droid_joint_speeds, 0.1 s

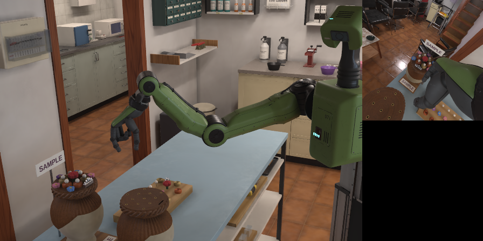R joints 68 12 69 -110 30, 685 -268 1188, -5 24 -97, 79 -58 -19, 29, tips 15 16 125, 15 77 125, 6 44 74, -10 40 66. Torso joints 762. Base. Camera 979 1012 1734, -33 -88 -33, -93 36 -3

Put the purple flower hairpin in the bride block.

[-0.62, 0.28, 0.36, 0.20, 0.23, 0.70, 0.000, 0.000, 0.000, 0.000, 0.000, 0.000, 0.000, 0.000, 0.000, 0.000, 0.000, 0.000, 0.000, 0.000, 0.000, 0.00]
